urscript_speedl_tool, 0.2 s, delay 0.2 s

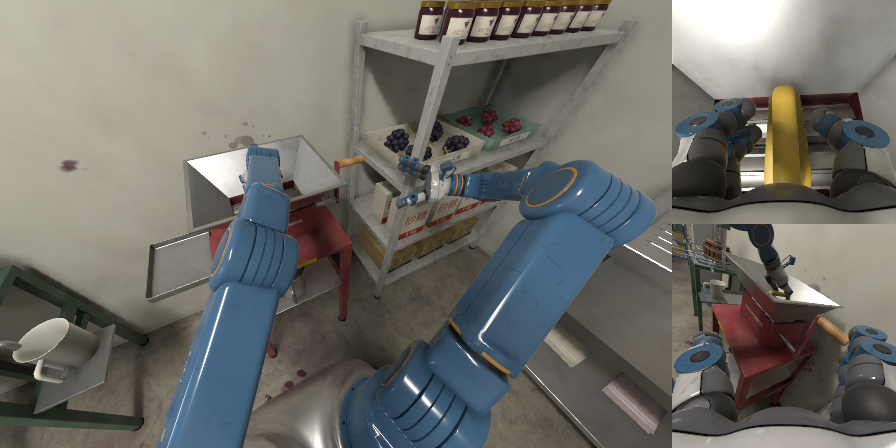R 194 376 526, -98 7 20, 17 -31 94, 115, tips 0 -72 116, 15 70 117, -15 70 117. L -247 436 620, -33 69 64, 89 0 46, 48, tips 0 36 116, 16 -35 117, -15 -34 117. Camera 1360, 0 72 69, 100 0 0

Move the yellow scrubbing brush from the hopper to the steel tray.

speedl(in_tool([0.000, 0.000, 0.000, 0.00, 0.00, 0.00]), a=5) # right
rq_move(0) # right
set_thumb([0.000, 0.000, 0.000]) # right
set_index([0.000, 0.000, 0.000]) # right
set_middle([0.000, 0.000, 0.000]) # right
speedl(in_tool([-0.001, 0.000, 0.003, 0.00, 0.00, 0.00]), a=5) # left
rq_move(181) # left
set_thumb([0.000, -0.015, 0.000]) # left
set_index([0.000, 0.015, 0.000]) # left
set_middle([0.000, 0.014, 0.000]) # left
